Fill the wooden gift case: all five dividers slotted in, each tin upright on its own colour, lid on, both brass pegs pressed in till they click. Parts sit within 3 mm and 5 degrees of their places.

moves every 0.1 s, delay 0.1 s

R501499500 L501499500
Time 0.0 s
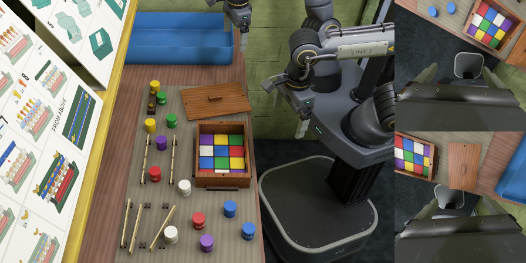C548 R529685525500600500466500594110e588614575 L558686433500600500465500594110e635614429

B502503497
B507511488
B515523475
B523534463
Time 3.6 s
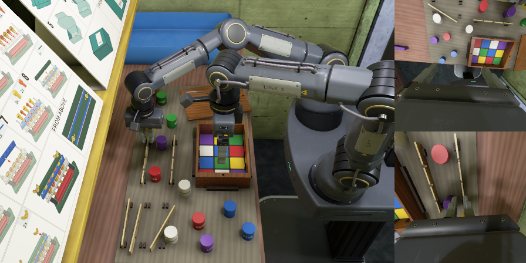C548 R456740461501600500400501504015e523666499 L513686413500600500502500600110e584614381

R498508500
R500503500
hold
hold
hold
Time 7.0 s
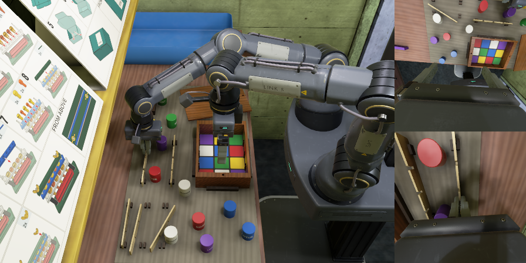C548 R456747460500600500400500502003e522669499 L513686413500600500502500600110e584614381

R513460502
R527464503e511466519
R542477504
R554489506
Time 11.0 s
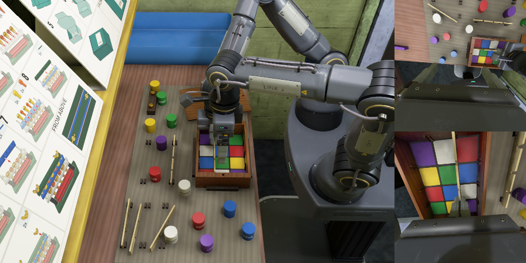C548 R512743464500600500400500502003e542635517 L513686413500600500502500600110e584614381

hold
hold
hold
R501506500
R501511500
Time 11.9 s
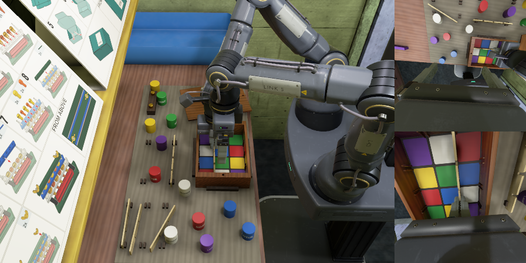C548 R512749464500600500400500502003e540638516 L513686413500600500502500600110e584614381

hold
R501501501500500500512
hold
hold
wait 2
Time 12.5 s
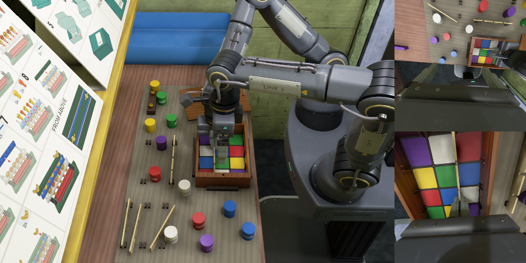C548 R512749464500600500400500502015e540638516 L513686413500600500502500600110e583614381

hold
R500496500
R501489500
R499479500
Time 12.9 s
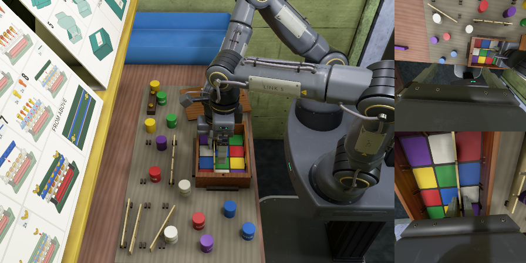C548 R512748464500600500400500502015e540637516 L513686413500600500502500600110e584614381

R497469499
R485469498
R468479495
R453491493
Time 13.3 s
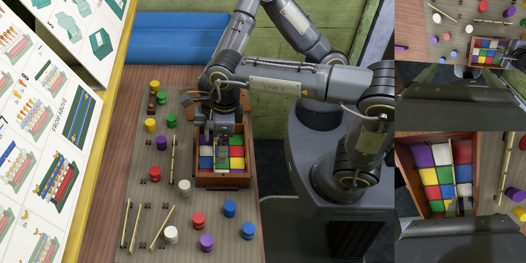C548 R505737463500600500400500502015e542635518 L513686413500600500502500600110e584614381

R444497492
R444501492
R451507493
R467511495
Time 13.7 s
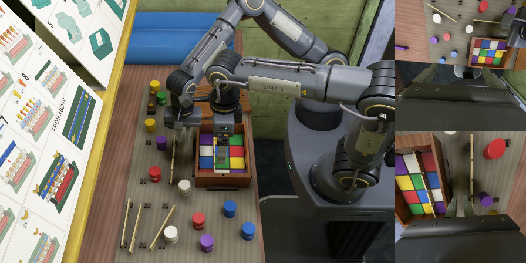C548 R483737460501600500400501502015e533646512 L513686413500600500502500600110e584614381

R483514498
R495511499
R500506500
hold
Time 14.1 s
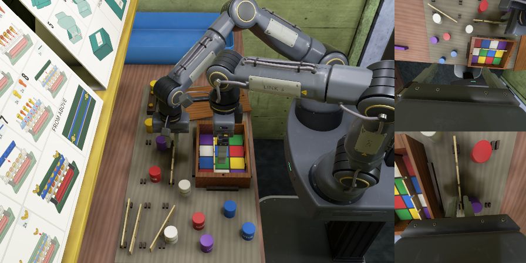C548 R478742460500600500400500502015e530651509 L513686413500600500502500600110e584614381

hold
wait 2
R501501501
R502505501
R502514501
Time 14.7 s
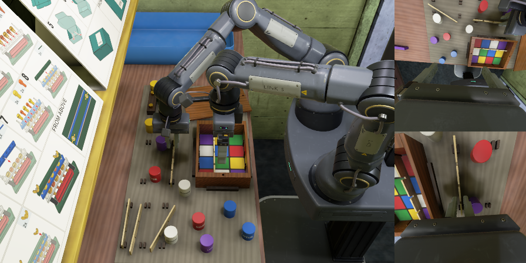C548 R478743460500600500400500502015e529651509 L513686413500600500502500600110e584614381

R501520501
R501520501
R501513501e495510500
R501507500e497507501
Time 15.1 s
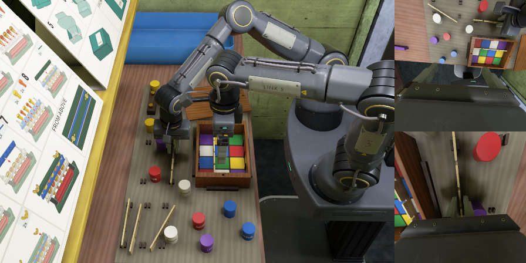C548 R478750460500600500400500502015e527655509 L513686413500600500502500600110e584614381

Re498503500
hold
hold
hold
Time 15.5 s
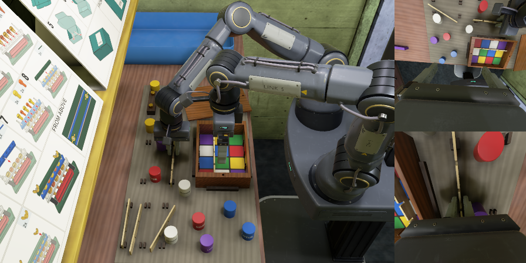C548 R478751460500600500400500502015e527655509 L513686413500600500502500600110e584614381

hold
R501499501500500500485 L501499501500500500460
L501499501500500500460
L501499501500500500460
R501499500
hold
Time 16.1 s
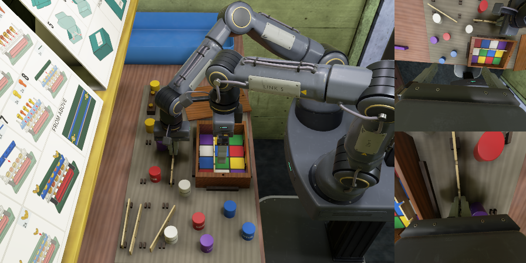C548 R478751460500600500400500502003e527655509 L513686413500600500502500600095e583614381

L501500500500500500460
L501500500500500500460
L501500500500500500460
L502499501500500500464
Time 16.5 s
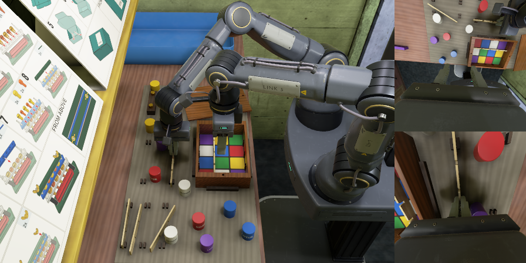C548 R478751460500600500400500502003e527655509 L513686413500600500502500600037e583614381

hold
hold
L501499500
R501496500 L499502499500498501500
R501492500 L495506497500495501500
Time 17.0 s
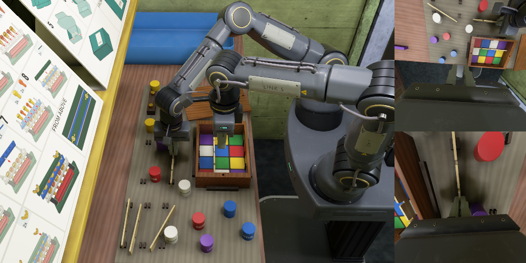C548 R478751460500600500400500502003e527655509 L513686413500600500502500600015e583614381

R503481501 L488517493500489500500
R507467501 L477532487500480500500
R519461502 L469543481500472500500
R536464504 L464548479500468500500
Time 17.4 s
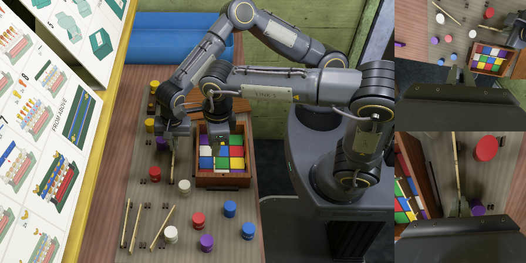C548 R480741460500600500400500502003e531648511 L506695409500600500481500598015e575616383

R550475506 L463549478500466500500
R558488507 L464549479500467501500
R561496507e525476514 L463549478499467501500
R563499507e525478512 L462551478499466501500
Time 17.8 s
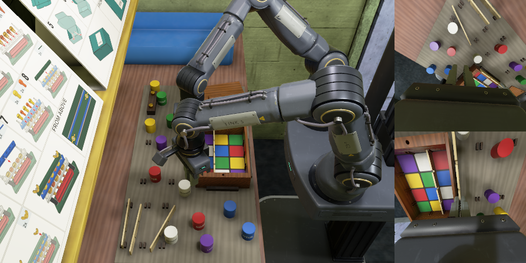C548 R501733462499600500400499502003e543634517 L490716400501600500438500578015e556624387

R556501506e522482508 L465548480500469501500
R549501505e519485505 L469545482500473501500
R533502504e511492503 L479537487500481501500
R517505502e502498500 L489526494500490501500
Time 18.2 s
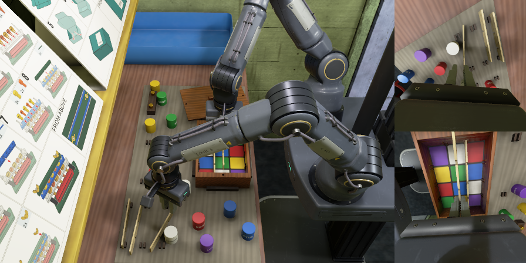C548 R522733464500600500400500502003e552627520 L476736393501600500412501547015e541636389

R507506501e497502498 L496516498
Re497502498 L499507500
L501501501
hold
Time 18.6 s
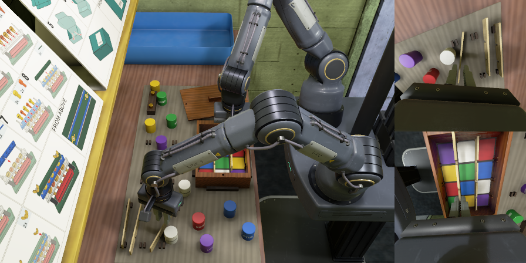C548 R525735464500600500400500502003e551627520 L474742391500600500409500542015e538638389

hold
hold
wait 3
L502498501
hold
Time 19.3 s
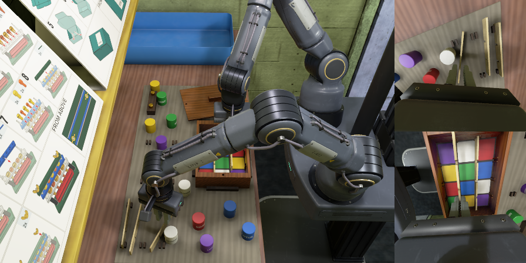C548 R524735464500600500400500502003e551628520 L474742392500600500409500542015e538638389

hold
hold
R501500500 L500502501500499500500
R501503500 L499505502
R501510500 L499514502
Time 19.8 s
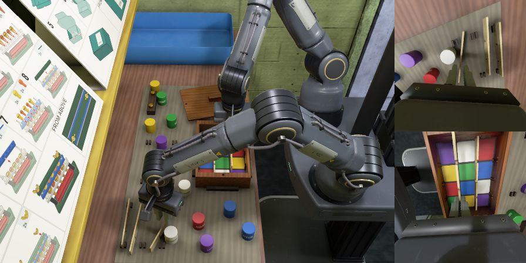C548 R525735464500600500400500502003e551628519 L474742392500600500409500541015e538638390

R501515500 L500520501
R501515500 L501520501
R501511500 L501514500
R501506501 L502507500
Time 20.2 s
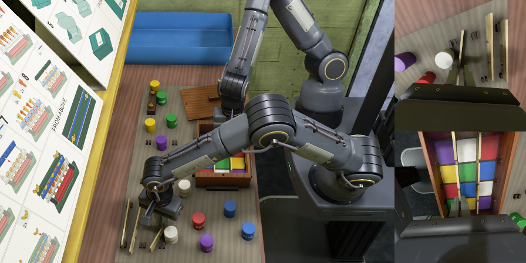C548 R524741464500600500400500502003e548630517 L474750392500600500409500541015e535642390

hold
hold
R501499500
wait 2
R501500500
R501501500
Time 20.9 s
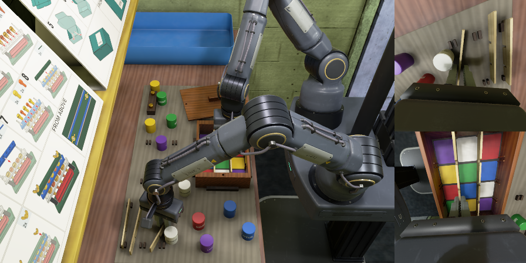C548 R524742464500600500400500502003e547630517 L474751392500600500409500541015e535642390

R501504500
R501505500
hold
hold
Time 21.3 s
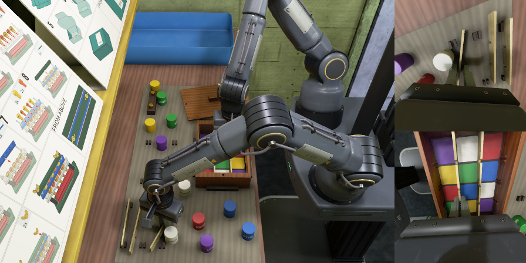C548 R525744464500600500400500502003e546631516 L474751392500600500409500541015e535642390

hold
R501506501
R501512501
R501514500
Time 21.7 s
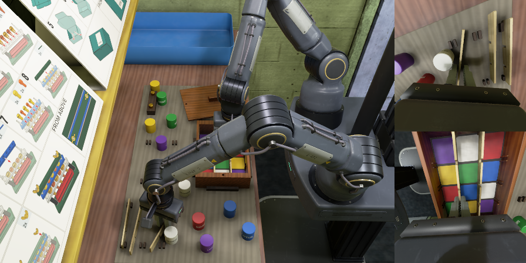C548 R525746464500600500400500502003e545632515 L474751392500600500409500541015e535642390

R501510500
R501505500
hold
hold
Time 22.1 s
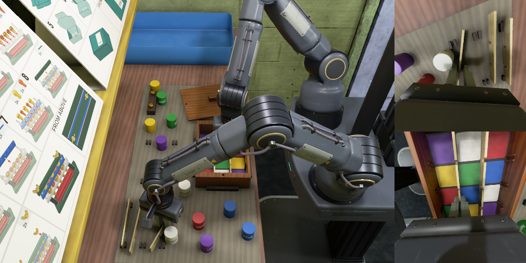C548 R525749464500600500400500502003e544633514 L474751392500600500409500541015e535642390

R501500501500500500538 L501499501500500500485
hold
hold
hold
hold
